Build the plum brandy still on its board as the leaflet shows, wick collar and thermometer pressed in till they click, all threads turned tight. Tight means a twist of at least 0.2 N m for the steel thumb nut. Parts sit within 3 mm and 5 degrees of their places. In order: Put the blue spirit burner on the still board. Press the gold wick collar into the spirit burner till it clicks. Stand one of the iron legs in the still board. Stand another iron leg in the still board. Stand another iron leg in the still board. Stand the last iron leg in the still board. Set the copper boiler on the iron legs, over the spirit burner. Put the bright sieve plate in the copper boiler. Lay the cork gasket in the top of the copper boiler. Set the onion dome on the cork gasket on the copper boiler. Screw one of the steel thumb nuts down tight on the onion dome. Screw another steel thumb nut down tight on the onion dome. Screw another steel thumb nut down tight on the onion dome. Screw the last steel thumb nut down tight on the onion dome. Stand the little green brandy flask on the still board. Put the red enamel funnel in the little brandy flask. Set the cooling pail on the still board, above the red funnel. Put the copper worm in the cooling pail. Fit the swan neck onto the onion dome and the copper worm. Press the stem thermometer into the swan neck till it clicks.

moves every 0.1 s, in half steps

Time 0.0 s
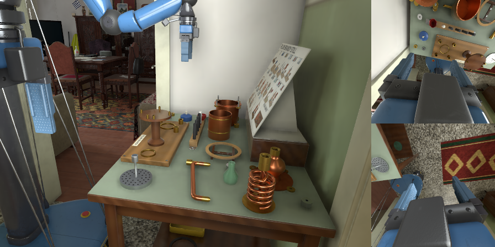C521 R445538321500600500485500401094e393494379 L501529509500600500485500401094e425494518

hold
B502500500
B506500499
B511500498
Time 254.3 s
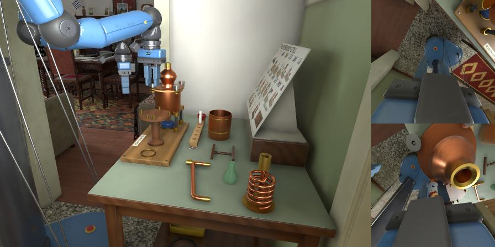C521 R469550480500600500589500453024e417501420 L435566514500600500531500405029e358505489

R500502500500608500500
R500502500500608500500
R500502500500610500500
R500502500500610500500
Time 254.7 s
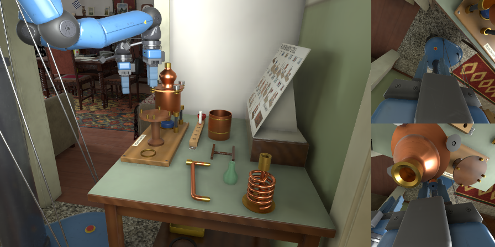C521 R469551480500600500526500403024e417501420 L435566514500600500531500405029e358505489

R500502500500608500500
R500502500500608502500
R500502500500608502500
R500502500500608500500
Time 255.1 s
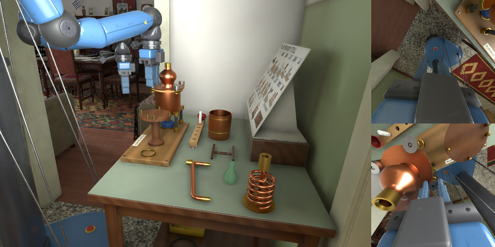C521 R469551480499600500447500415024e418501420 L435566514500600500531500405029e358505489

R500502500498608500500
R500500500498610500500
R500500500500610500500
R500500500500608500500
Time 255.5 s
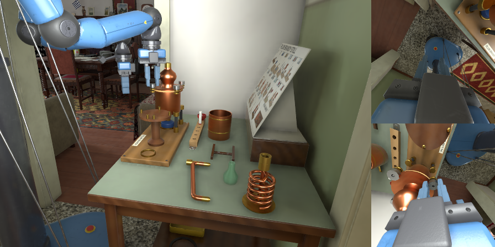C521 R469551480500600500402500482024e417501420 L435566514500600500531500405029e358505489

R500500500500608500500
R500500500500606500500
R500500500500572500500
R500500500500528500500
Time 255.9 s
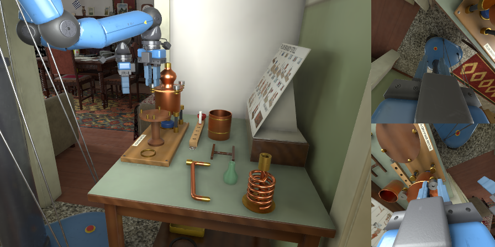C521 R469551480500600500409500542024e417501420 L435566514500600500531500405029e358505489

hold
hold
R500500500500500500510
R500500500500500500505
hold
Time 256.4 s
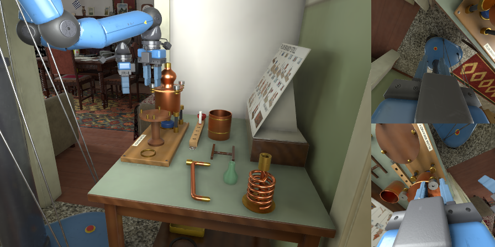C521 R469551480500600500410500543034e417501420 L435566514500600500531500405029e358505489

hold
hold
hold
R500500500500484498500
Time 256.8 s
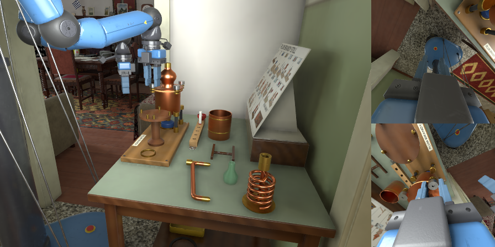C521 R469551480500600500409500541029e417501420 L435566514500600500531500405029e358505489

R500500500503442494500
R500498500503406492500
R500498500501392492500
R500500500499392494500
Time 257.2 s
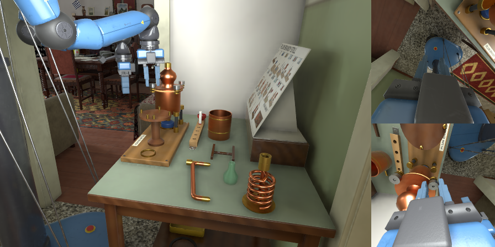C521 R469551480504600503404505474029e416502418 L435566514500600500531500405029e358505489

R500500500497392493500
R500500500495392495500
R500500500494392497500
R500500500494392497500
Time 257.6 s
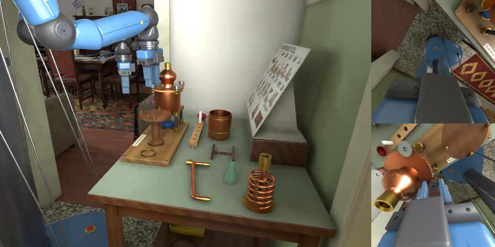C521 R469551480505600503453505412029e415503418 L435566514500600500531500405029e358505489

R500500500495392495500
R500500500495392495500
R500500500494390497500
R500498500494392497500
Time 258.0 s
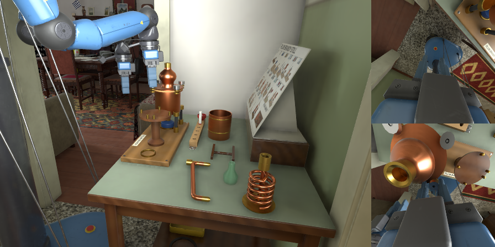C521 R469551480505600503534502406029e415503418 L435566514500600500531500405029e358505489

R500498500494392497500
R500500500495392495500
R500500500495392495500
R500500500494392497500
